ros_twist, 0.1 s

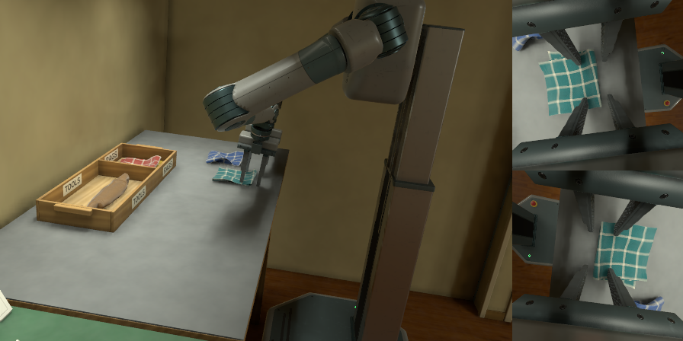R 389 -125 20, 11 12 -99, 99 0 11, 47. L 389 -22 20, 11 -13 -99, -99 0 -11, 47. Base. Camera 225 1503 604, 9 -94 -34, -99 -13 10

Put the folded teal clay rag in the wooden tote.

right_twist: {linear: {x: 0.000, y: 0.000, z: 0.000}, angular: {x: 0.00, y: 0.00, z: 0.00}}
right_gripper: {position: 0.047}
left_twist: {linear: {x: 0.001, y: 0.001, z: -0.003}, angular: {x: 0.00, y: 0.00, z: 0.00}}
left_gripper: {position: 0.047}
cmd_vel: {linear: {x: 0.000, y: 0.000}, angular: {z: 0.00}}
